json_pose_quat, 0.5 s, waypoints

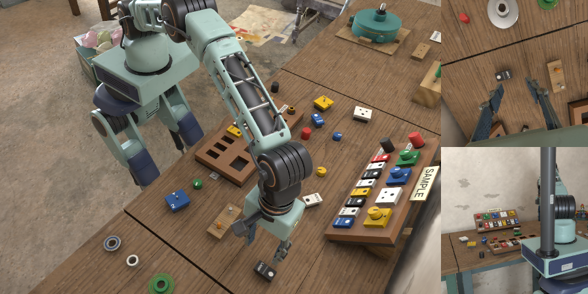R 638 -259 74, -1 0 -100, -100 1 1, 60. Base. Camera 770 -602 777, -41 54 -74, 79 61 2
{"arm": {"position": [0.638, -0.259, 0.074], "rotation": [0.003, 0.705, -0.710, -0.005], "gripper": 0.060}, "base": [0.000, 0.000, 0.000]}

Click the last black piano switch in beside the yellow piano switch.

{"arm": {"position": [0.663, -0.282, 0.063], "rotation": [0.001, 0.705, -0.710, 0.001]}}
